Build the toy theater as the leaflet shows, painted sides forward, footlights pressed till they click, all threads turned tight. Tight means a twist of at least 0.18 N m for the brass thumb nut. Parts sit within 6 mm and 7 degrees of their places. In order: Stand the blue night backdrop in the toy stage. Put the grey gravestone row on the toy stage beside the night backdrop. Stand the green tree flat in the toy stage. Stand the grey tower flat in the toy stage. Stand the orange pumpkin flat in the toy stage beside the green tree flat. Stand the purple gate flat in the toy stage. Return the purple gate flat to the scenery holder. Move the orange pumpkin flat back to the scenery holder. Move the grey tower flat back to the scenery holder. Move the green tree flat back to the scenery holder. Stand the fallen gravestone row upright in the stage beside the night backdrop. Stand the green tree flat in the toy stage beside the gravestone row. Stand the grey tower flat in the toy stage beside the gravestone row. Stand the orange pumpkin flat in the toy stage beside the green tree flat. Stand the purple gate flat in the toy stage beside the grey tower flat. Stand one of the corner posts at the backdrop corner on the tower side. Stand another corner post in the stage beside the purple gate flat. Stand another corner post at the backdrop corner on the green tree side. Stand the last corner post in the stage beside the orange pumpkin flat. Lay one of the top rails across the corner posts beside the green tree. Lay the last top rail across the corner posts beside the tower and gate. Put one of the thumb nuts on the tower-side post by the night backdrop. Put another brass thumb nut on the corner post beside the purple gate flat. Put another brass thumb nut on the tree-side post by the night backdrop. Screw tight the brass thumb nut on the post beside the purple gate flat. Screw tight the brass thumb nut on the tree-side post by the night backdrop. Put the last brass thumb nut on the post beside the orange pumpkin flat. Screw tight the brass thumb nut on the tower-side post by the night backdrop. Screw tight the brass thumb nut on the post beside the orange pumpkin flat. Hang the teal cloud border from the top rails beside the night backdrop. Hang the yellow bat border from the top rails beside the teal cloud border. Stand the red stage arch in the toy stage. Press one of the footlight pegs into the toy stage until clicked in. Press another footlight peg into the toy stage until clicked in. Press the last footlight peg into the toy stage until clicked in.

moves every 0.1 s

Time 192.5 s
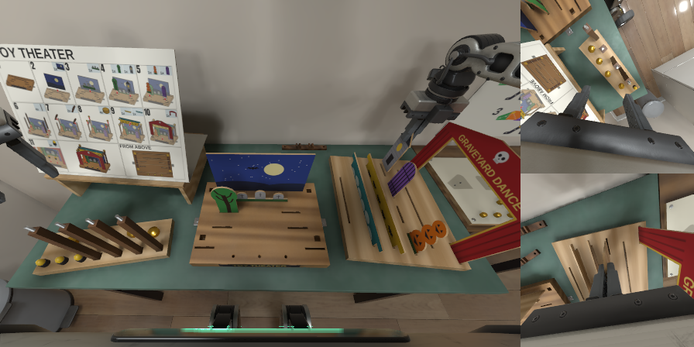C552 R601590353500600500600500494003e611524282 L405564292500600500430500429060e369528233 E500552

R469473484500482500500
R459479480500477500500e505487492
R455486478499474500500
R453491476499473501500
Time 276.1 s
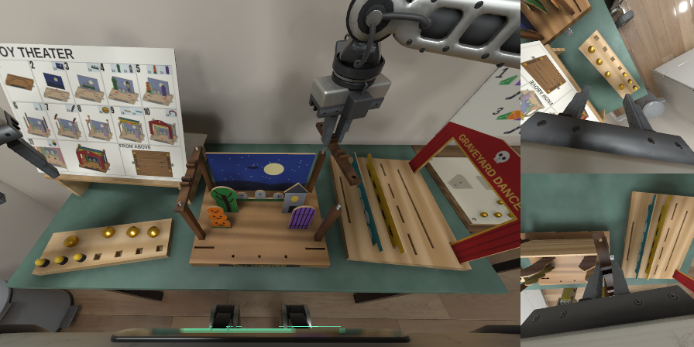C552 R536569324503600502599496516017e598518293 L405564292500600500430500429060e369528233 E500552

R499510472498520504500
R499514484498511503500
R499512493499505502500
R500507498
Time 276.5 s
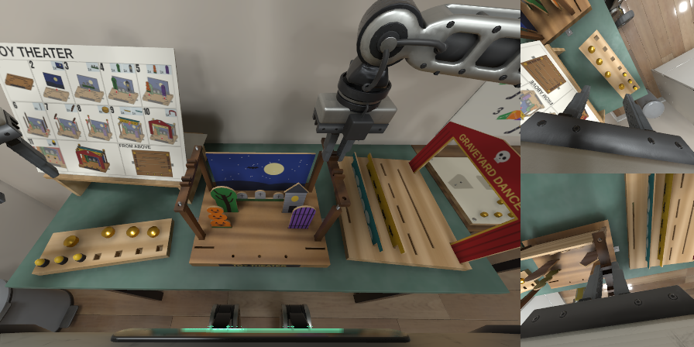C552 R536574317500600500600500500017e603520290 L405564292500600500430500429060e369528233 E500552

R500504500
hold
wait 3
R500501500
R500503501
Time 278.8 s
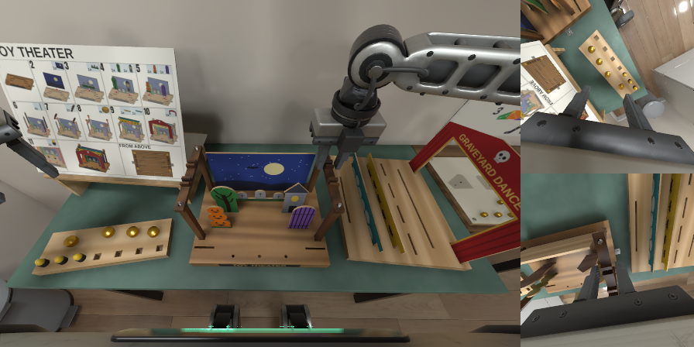C552 R536580318500600500600500501028e603524290 L405564292500600500430500429060e369528233 E500552

R506486498500494500500 L502513501500503500500
R512480495500486500500 L504525502500506500500
R519478491500476500500 L507538503501509500500
R524479489500469500532 L509546503501510500480
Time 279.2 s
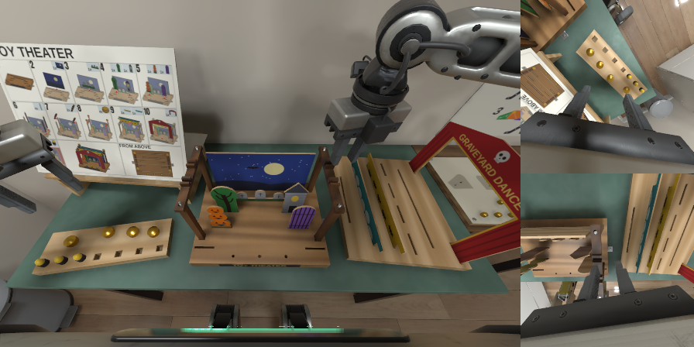C552 R542572315500600500596500527028e607521286 L408577293500600500423500436059e369528233 E500552

R526481488500467500500 L510549503500511500500
R527484487500466500500 L510550504500511500500
R527486488500466500500 L509551504500511500500
R527488488499466499500e517496475 L509549504500511500500
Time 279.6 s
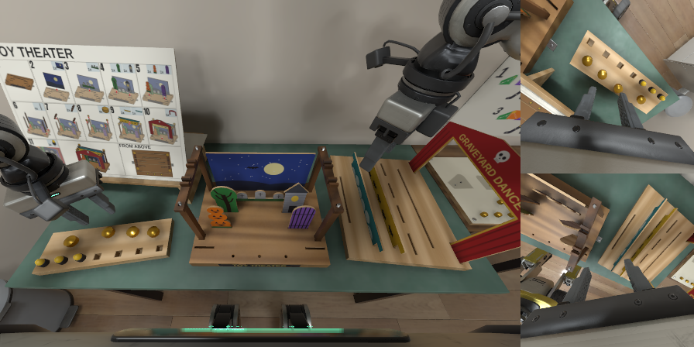C552 R554565310499600501571500570060e616520276 L412599295500600499413500450040e369528238 E500552

R527489488499466499500e516498474 L508546503501511500500e502501522
R527490487500465500500 L507538503501509500500e503500520
R527492487500465500500 L505525502501506500500e503501516
R527493487500466500500 L503515501500503500500e502501510
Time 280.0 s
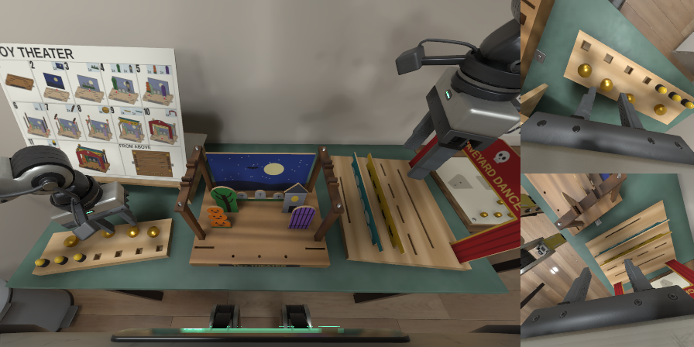C552 R565561304500600501528500596060e622521264 L414613296500600500408500461040e370529246 E500552

R527493488499466500500 L501508501
R527494488500465500500 L501504500500501500500
R527496488500465500500
R527498487500466500500
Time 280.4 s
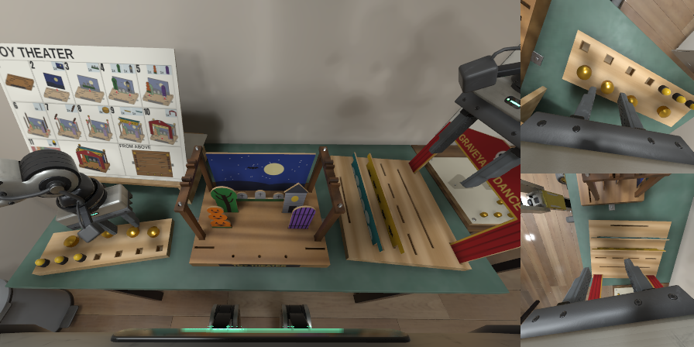C552 R577559299499600501477499597060e627523251 L415615296500600500408500462040e371529248 E500552

R527499487499466499500
R526502488500467499500
R524506489500469500500
R518510492500476500500
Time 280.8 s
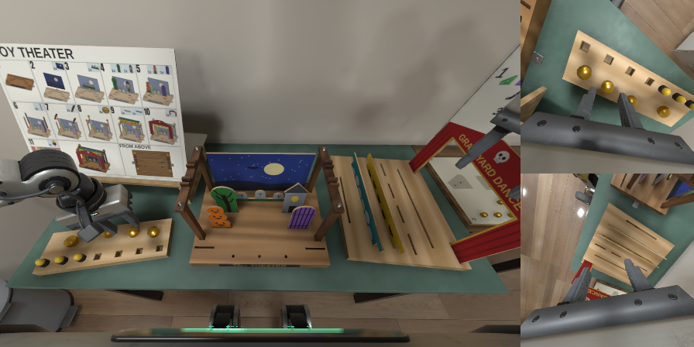C552 R588560294500600500436500577060e629526239 L415615296500600500408500462040e371529248 E500552

R511512495500486500500
R505510498500493500500
R502505499
hold
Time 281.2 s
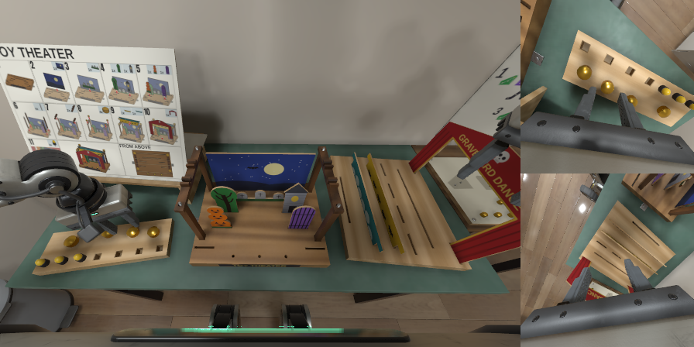C552 R590564293500600500429500570060e629526235 L415615296500600500408500462040e371529248 E500552

hold
hold
L500506500
L500513500
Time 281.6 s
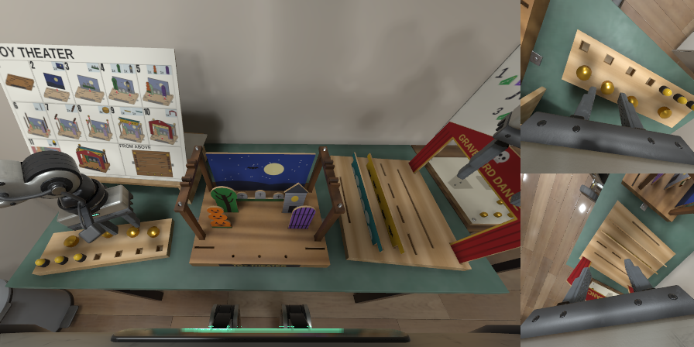C552 R590564293500600500429500570060e629526235 L415617296500600500408500462040e371529249 E500552

L500518500
L500518500
L500515500
L500510500
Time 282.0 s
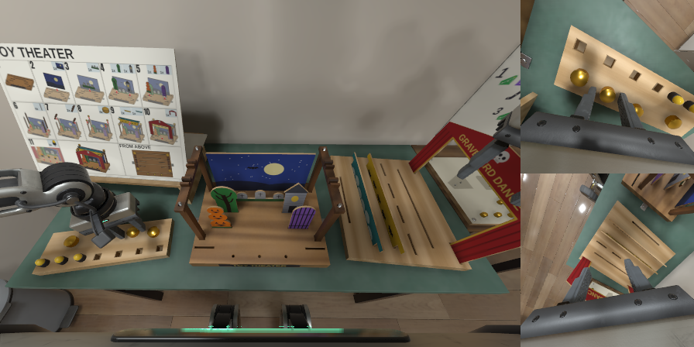C552 R590564293500600500429500570060e629526235 L415624296500600500408500462040e372531252 E500552

L500505499
hold
L500500500
L500500500500500500460
hold
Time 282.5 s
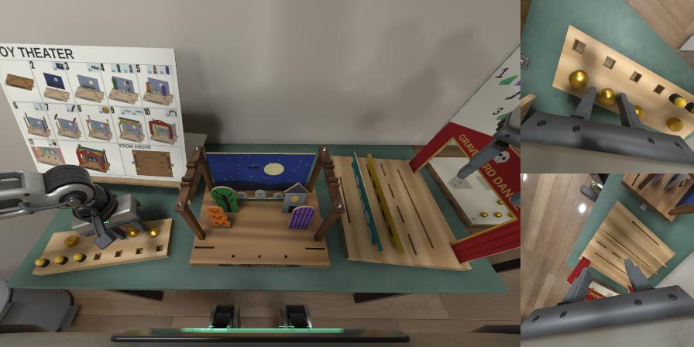C552 R590564293500600500429500570060e629526235 L415624296500600500408500462032e372531253 E500552

L500500500
hold
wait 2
L500490500
L501479500
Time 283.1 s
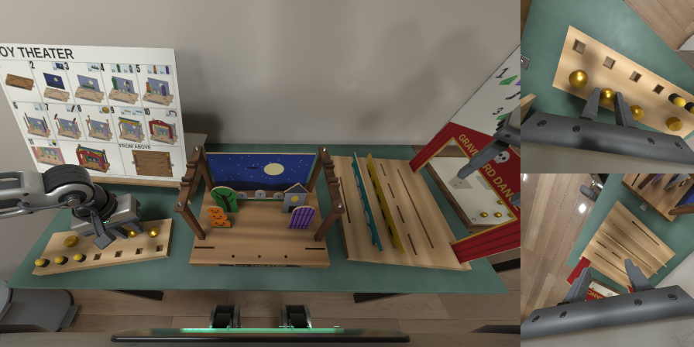C552 R590564293500600500429500570060e629526235 L415623296500600500408500462026e372531252 E500552

L503465501
L505456502
L511451503500501500500
L517451505500502500500
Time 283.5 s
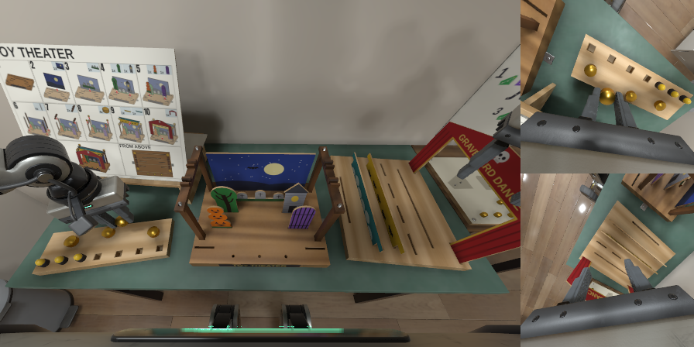C552 R590564293500600500429500570060e629526235 L417605297500600500407500462026e370528247 E500552

L524454507500502500500
L530458508500503500500
L535462510500503500500
L540466511499503500500
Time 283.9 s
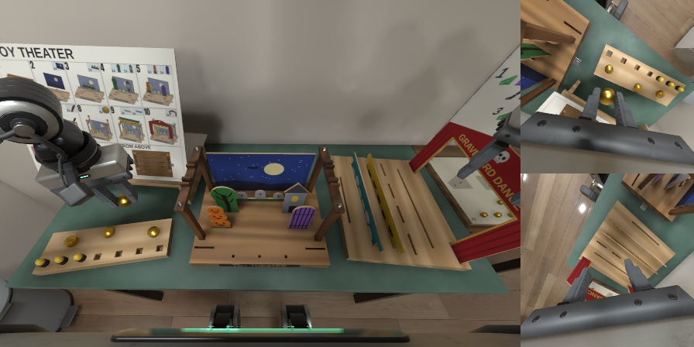C552 R590564293500600500429500570060e629526235 L430586300500600501406500466026e373524256 E500552

L543471512499504500500
L545475513500505500500e525481544
L546478513500504499500e530479542
L548481513500504499500
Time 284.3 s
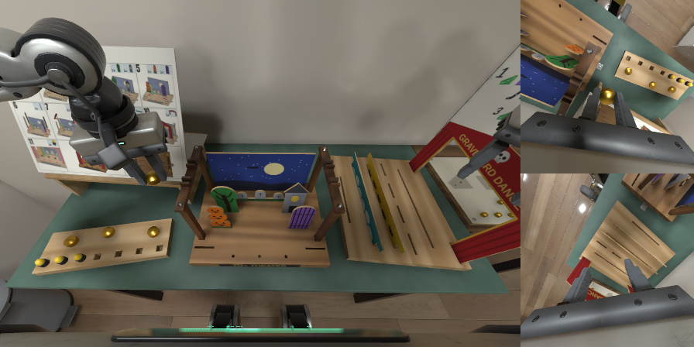C552 R590564293500600500429500570060e629526235 L449575306500600500404499472026e384515276 E500552

L549484514500505499500
L550486514500505500500
L551489514501505500500
L551491514501505500500e545489528
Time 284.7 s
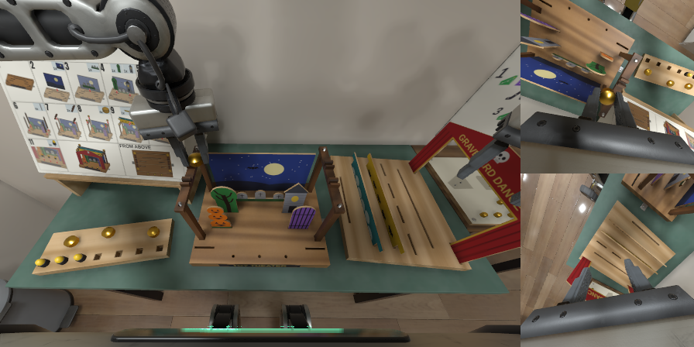C552 R590564293500600500429500570060e629526235 L470569312499600500402499479026e402510292 E500552

L551493514500505499500e547491524
L551494514500505499500e549495521
L551496514500505499500e549499518
L551499514501505500500e550499514
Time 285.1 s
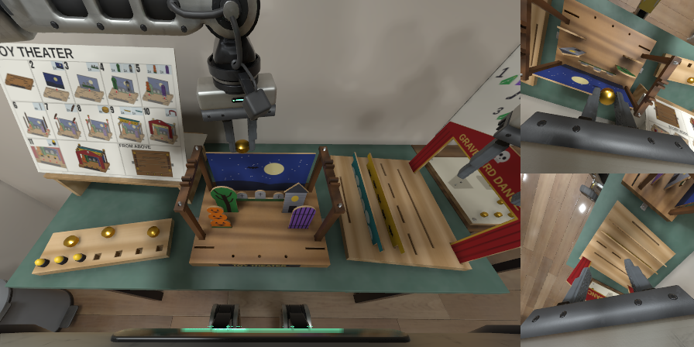C552 R590564293500600500429500570060e629526235 L493566318500600499401500486026e423507301 E500552

L551501514501505500500
L551502515501505500500
L551504515500504499500
L550507515500504499500
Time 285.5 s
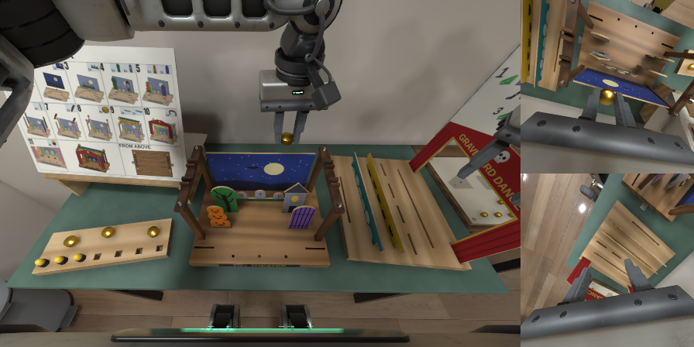C552 R590564293500600500429500570060e629526235 L515567324499600499400499493026e446509305 E500552

L548511514501505499500
L544514513501505500500
L532515510501503500500
L520513507
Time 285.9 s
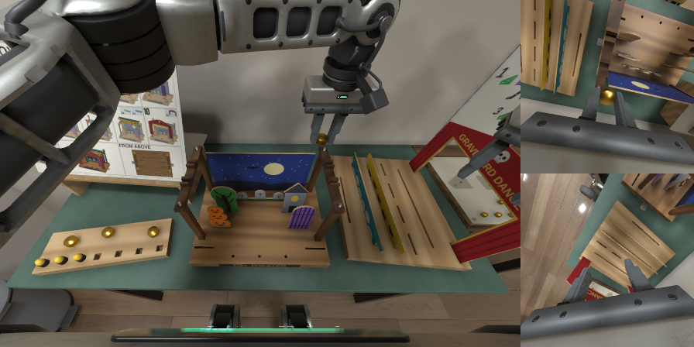C552 R590564293500600500429500570060e629526235 L533573329499600499400499499026e466515303 E500552

L508509505501501499500
L503506502
L500503501
hold
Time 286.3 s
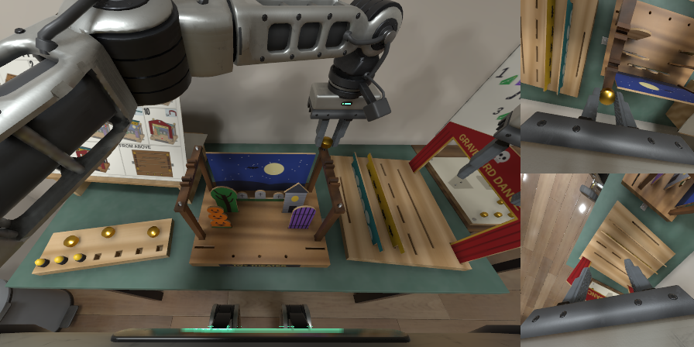C552 R590564293500600500429500570060e629526235 L536575330500600500400500500026e469517302 E500552

hold
hold
L500500500
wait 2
L500501500
L501503499
L501505499
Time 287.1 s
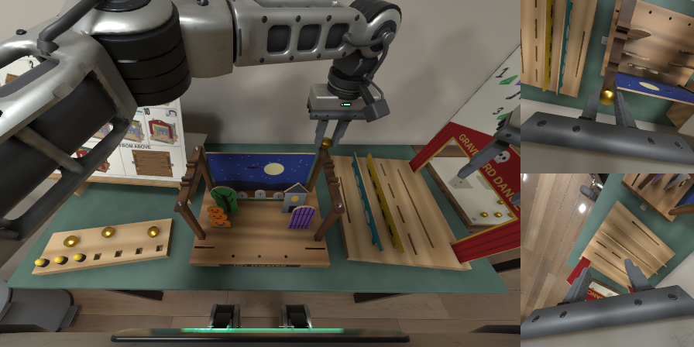C552 R590564293500600500429500570060e629526235 L536576330500600500400500500026e469518302 E500552

L501506500
L501505500
L500504500
L500503500
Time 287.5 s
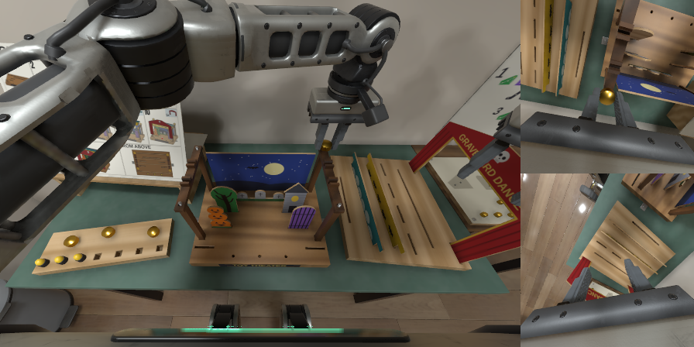C552 R590564293500600500429500570060e629526235 L536578330500600500400500500026e470519302 E500552

L500500500
hold
hold
hold
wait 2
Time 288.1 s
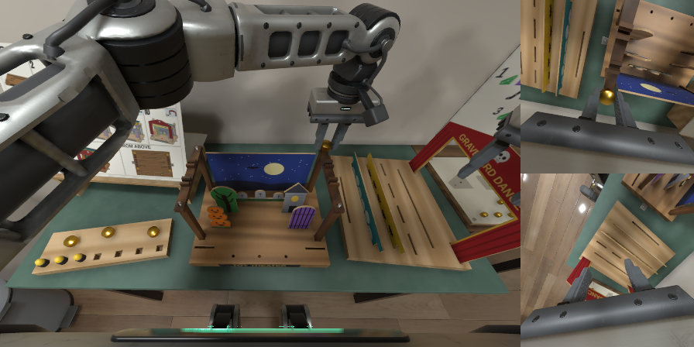C552 R590564293500600500429500570060e629526235 L536578330500600500400500500026e470518302 E500552

L500500500500500500512
hold
hold
hold
L500496500
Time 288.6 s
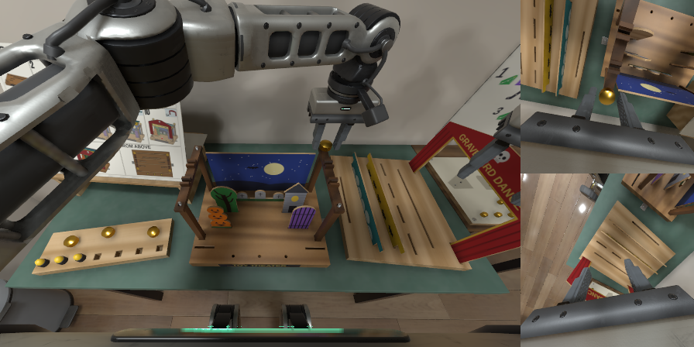C552 R590564293500600500429500570060e629526235 L536578330500600500400500500038e470518302 E500552

L498488500
L490479498
L476474493
L463475488500500500503
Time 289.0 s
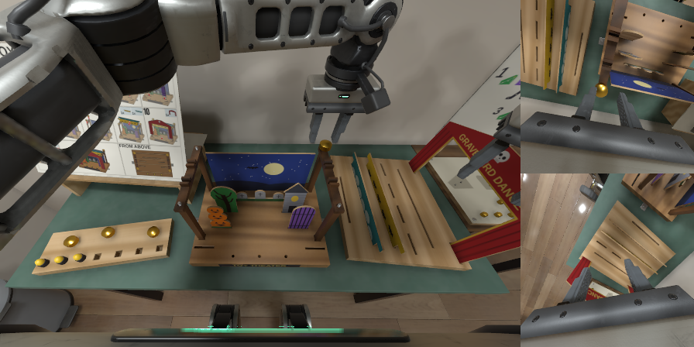C552 R590564293500600500429500570060e629526235 L531570328500600500400500500038e463514303 E500552

L454481486
L450487485
L448491484
L447494483
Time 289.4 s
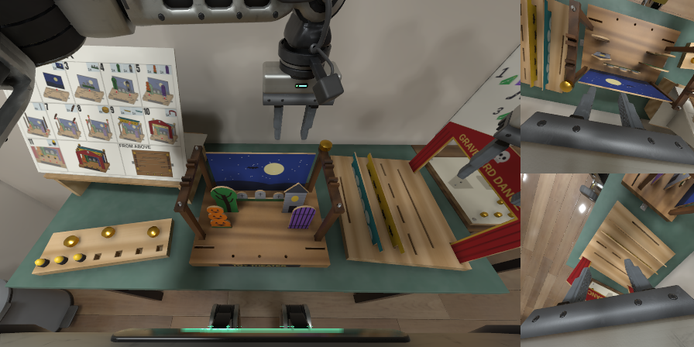C552 R590564293500600500429500570060e629526235 L511563322501600501400501500041e440508305 E500552

L447497483
L447500484
L447502484e449499484
L447504484e450501480
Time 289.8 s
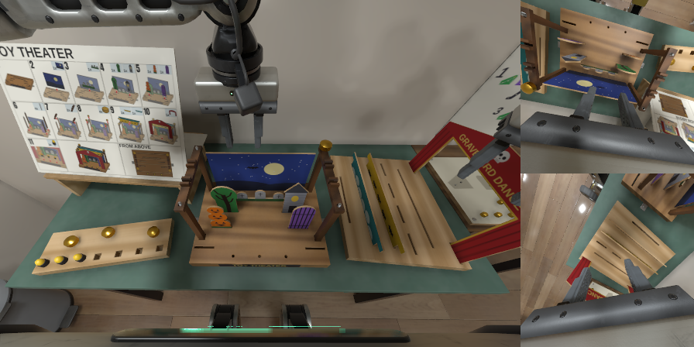C552 R590564293500600500429500570060e629526235 L488563315501600501400501500041e417508300 E500552

L448507483e451505477
L448510484499500501500
L448512484
L449515484
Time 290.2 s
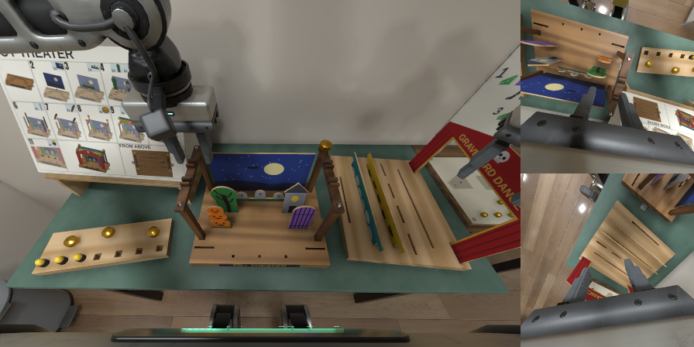C552 R590564293500600500429499570060e629526235 L466567308500600501400500500041e396511288 E500552

L451518485
L452521486
L454525486
L457529486
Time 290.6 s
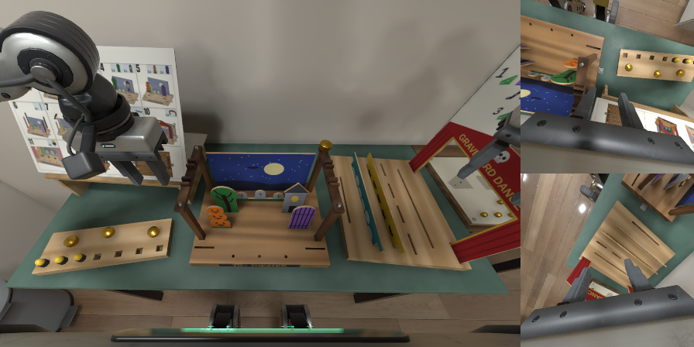C552 R590564293500600500429500570060e629526235 L445576302500600500400500500041e380520270 E500552

L461535488
L467541490
L475546492
L482548495e496510489
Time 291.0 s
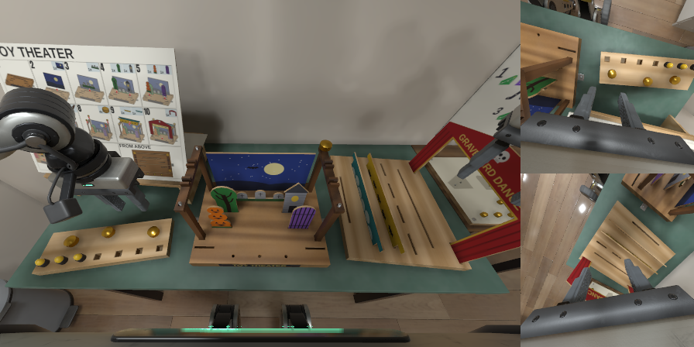C552 R590564293500600500429500570060e629526235 L431593297500600500400500500041e373527256 E500552

L490549498e500507500
L497544500
L500533500
L500520500
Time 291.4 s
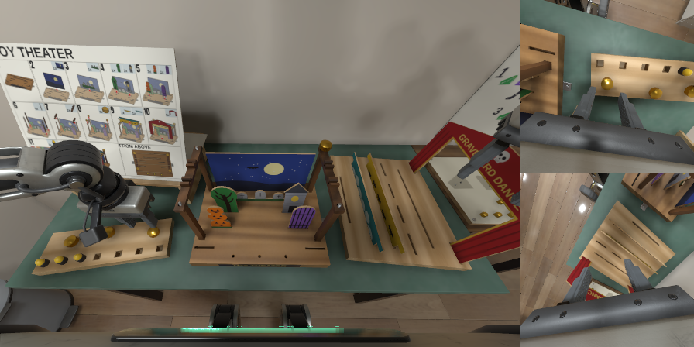C552 R590564293500600500429500570060e629526235 L428612296500600500400500500041e373531257 E500552

L500510500
L500505500
hold
hold
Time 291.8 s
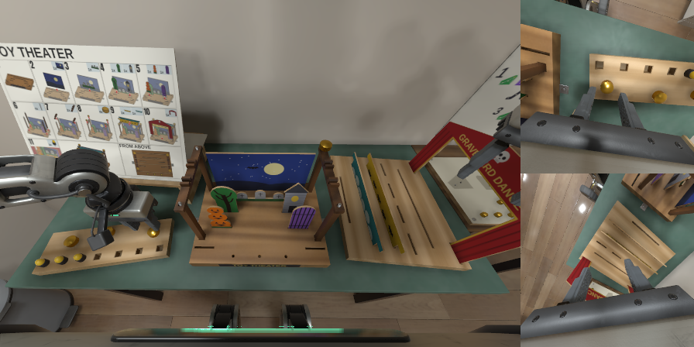C552 R590564293500600500429500570060e629526235 L428615296500600500400500500041e374532258 E500552

hold
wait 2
L500506500
L500513500
L501518499
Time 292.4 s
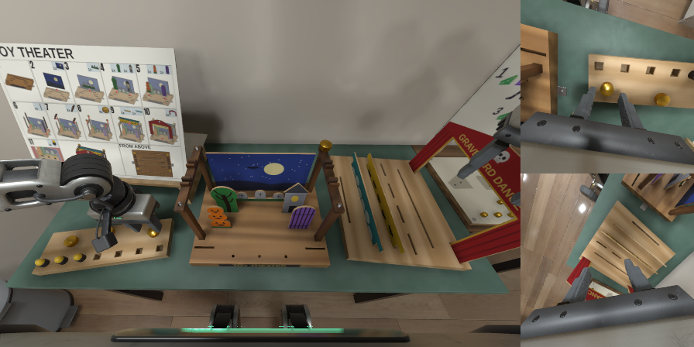C552 R590564293500600500429500570060e629526235 L428618296500600500400500500041e374532259 E500552

L501518500
L500515500
L500511500
hold
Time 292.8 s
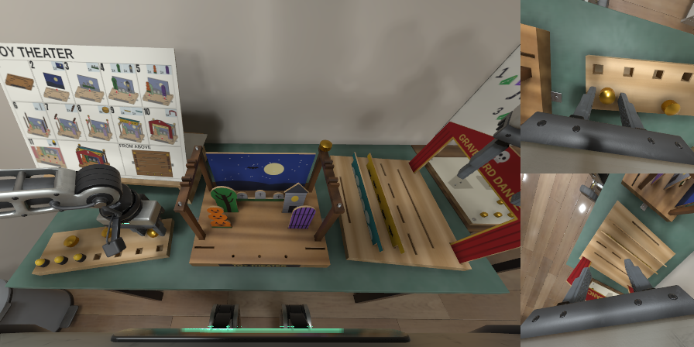C552 R590564293500600500429500570060e629526235 L428624296500600500400500500041e375535261 E500552

hold
L500500500
L500500500500500500460
hold
hold
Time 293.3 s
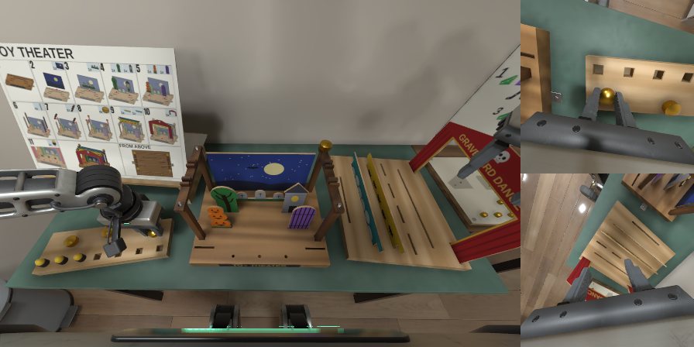C552 R590564293500600500429500570060e629526235 L428624296500600500400500500026e375535261 E500552

hold
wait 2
L500490500
L500479500
L501465500
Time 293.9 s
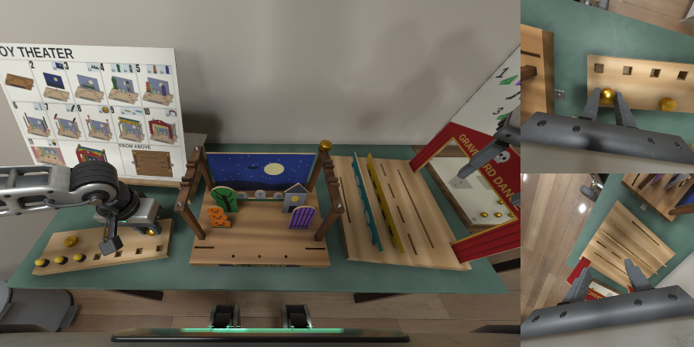C552 R590564293500600500429500570060e629526235 L428620296500600500400500500026e374534260 E500552

L501455500
L505450500
L510449500
Re500500501 L517450500e503485508
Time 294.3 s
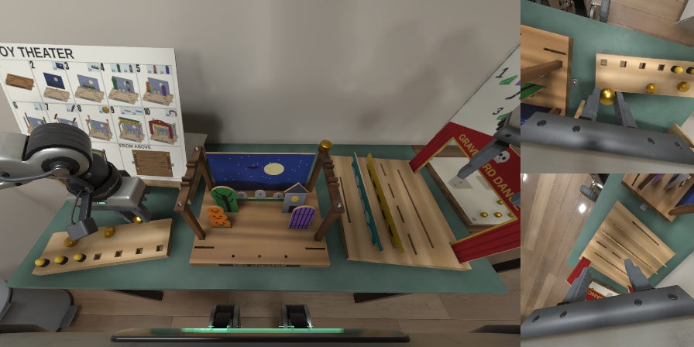C552 R590564293500600500429500570060e629526235 L431599296500600500400500500026e373528256 E500552

L524453499e507483518
L530457499e511483526
L535462499e517482533
L541467499e523480539
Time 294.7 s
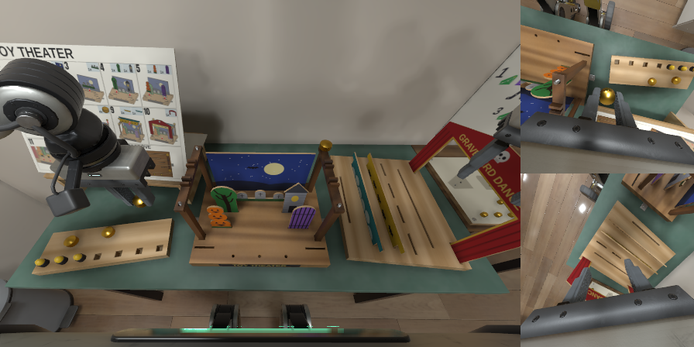C552 R590564293500600500429500570060e629526235 L443580296499600500400499500026e377521266 E500552

L545471499e528478541
L548475499
L549480499
L551484498
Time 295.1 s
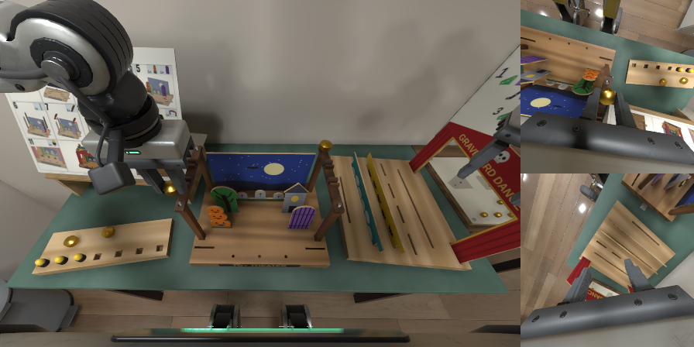C552 R590564293500600500429500570060e629526235 L463569295499600500400499500026e392512285 E500552

L552487498
L553490499e550486529
L553493499e552487524
L553496498e553491520
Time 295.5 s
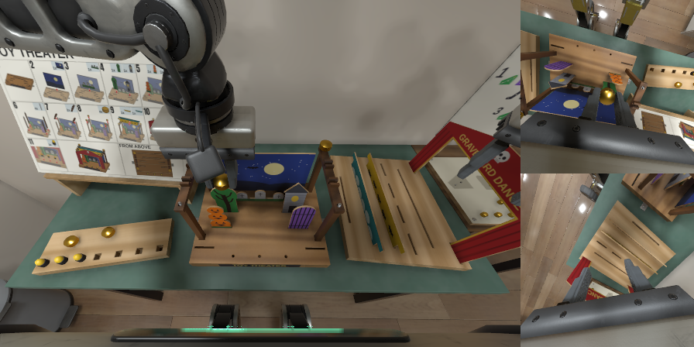C552 R590564293500600500429500570060e629526235 L486565295499600500400499500026e414506298 E500552

L553499498e553494516
L553502498e555496511
L553504498e553498507
L553507499
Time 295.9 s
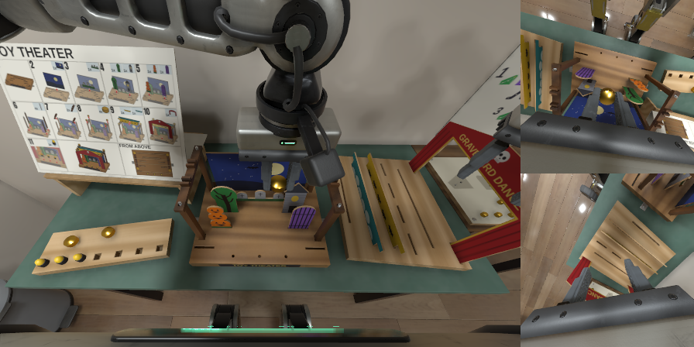C552 R590564293500600500429500570060e629526235 L509565294499600500400499500026e438504303 E500552

L552510499
L550514499
L545517499
L532517500
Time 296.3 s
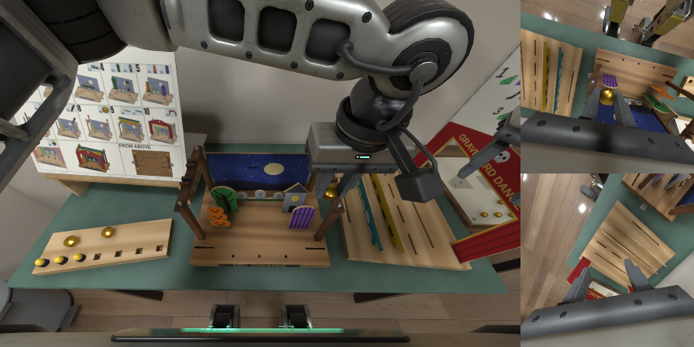C552 R590564293500600500429500570060e629526235 L530570293499600500400499500026e460508303 E500552

L519515501
L508510501
L502506500
L500503501
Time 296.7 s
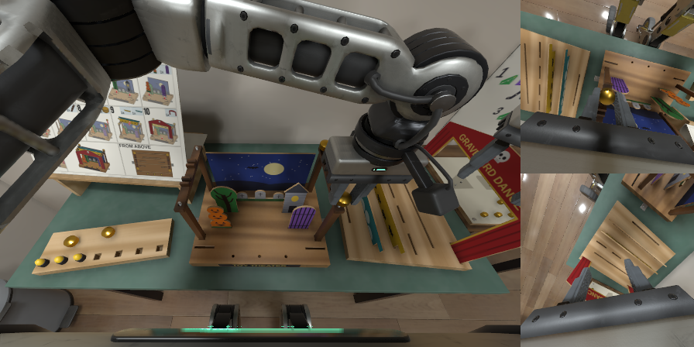C552 R590564293500600500429500570060e629526235 L536575293500600500400500500026e465511302 E500552

hold
hold
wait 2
L500501500
L501503500
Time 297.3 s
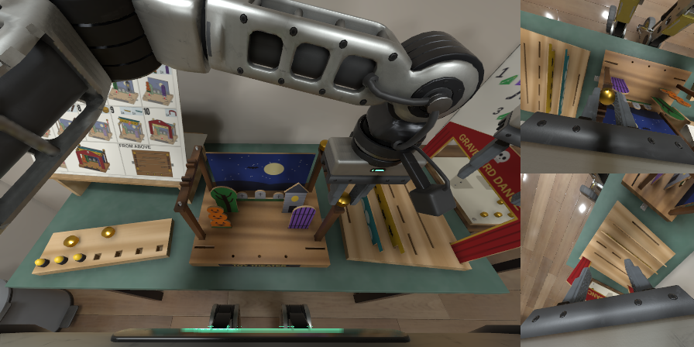C552 R590564293500600500429500570060e629526235 L536576293500600500400500500026e465511302 E500552

L501505499
L501506499
L500505500
L500503500
